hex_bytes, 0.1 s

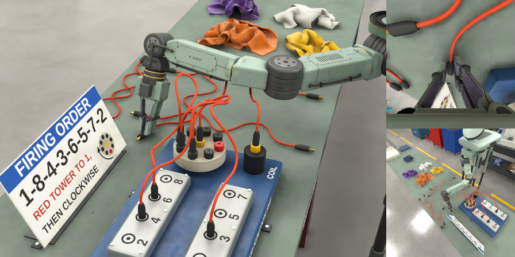R -136 887 1296, -18 94 -31, 88 1 -48, 15. Base. Camera 911, 0 57 82, 100 0 0

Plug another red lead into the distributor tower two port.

7BE7FC750800800800FF9800800800
